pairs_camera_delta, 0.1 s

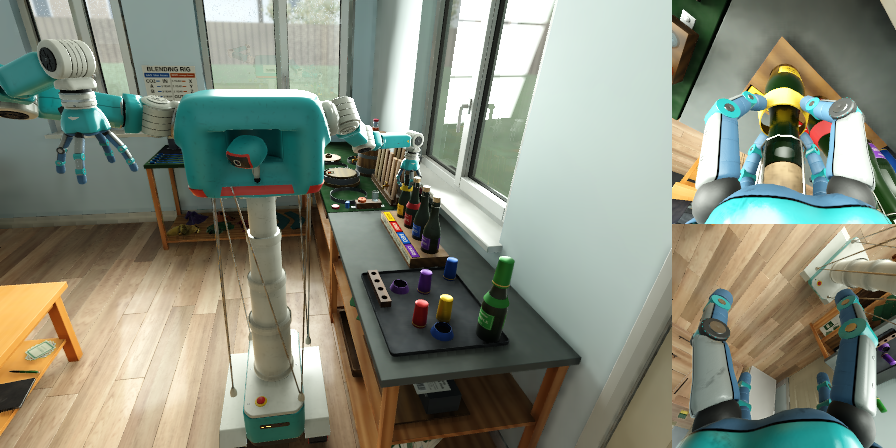R -515 -122 786, -2 90 44, 99 -5 14, 126, tips 0 -73 123, 72 0 123, 0 72 123, -72 0 123. L 340 -189 1726, -3 90 44, 100 0 8, 51, tips 0 32 123, 33 0 123, 0 -33 123, -32 0 123. Base. Camera 793, 2 -90 -44

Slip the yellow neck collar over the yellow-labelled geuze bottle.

R: position x=+0 y=+0 z=+0 thumb thumb_x=+0 thumb_y=+0 thumb_z=+0 index index_x=+0 index_y=+0 index_z=+0 middle middle_x=+0 middle_y=+0 middle_z=+0 ring ring_x=+0 ring_y=+0 ring_z=+0 | L: position x=+0 y=-1 z=+0 grip=+2 thumb thumb_x=+0 thumb_y=+2 thumb_z=+0 index index_x=+1 index_y=+0 index_z=+0 middle middle_x=+0 middle_y=-1 middle_z=+0 ring ring_x=-1 ring_y=+0 ring_z=+0 | base forward=+0 left=+0 turn_left=+0.0
